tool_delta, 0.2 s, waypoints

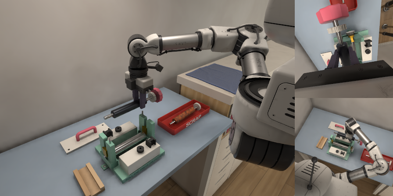R -30 373 606, 1 100 2, 64 1 -76, 29. Base. Camera 555, 0 50 87, 100 0 0

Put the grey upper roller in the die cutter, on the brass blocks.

R472528503499498499471 B500500500
